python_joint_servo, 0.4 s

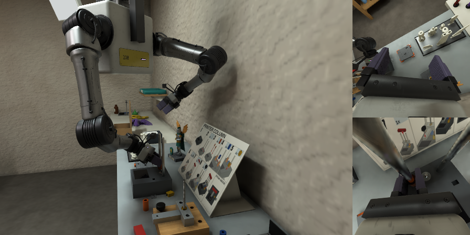R joints 20 15 -115 94 -47 -79 -76, 186 37 106, 78 34 -53, 40 -92 0, 20. L joints 78 -14 144 141 -90 -59 65, 57 277 322, -65 -40 -64, -20 91 -37, 94. Torso joints 700. Camera 725 -807 505, -46 87 -18, 88 47 0
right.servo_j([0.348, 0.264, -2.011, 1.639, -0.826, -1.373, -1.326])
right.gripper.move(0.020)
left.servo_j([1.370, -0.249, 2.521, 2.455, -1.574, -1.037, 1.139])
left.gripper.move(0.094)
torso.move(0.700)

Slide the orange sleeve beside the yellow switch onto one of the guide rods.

right.servo_j([0.342, 0.260, -2.011, 1.620, -0.833, -1.367, -1.315])
right.gripper.move(0.032)
